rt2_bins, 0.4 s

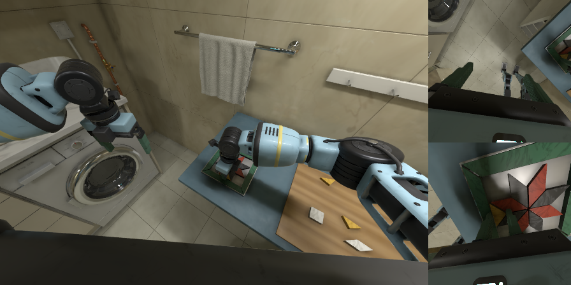R 479 -27 808, 0 1 -100, 88 -47 0, 29. L 432 286 1011, 0 0 -100, 0 -100 0, 110. Base. Camera 171 5 1353, 66 4 -75, 7 -100 0

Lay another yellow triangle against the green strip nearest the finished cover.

0 128 127 137 128 128 128 157 128 128 128 128 128 128 0 128 128 128
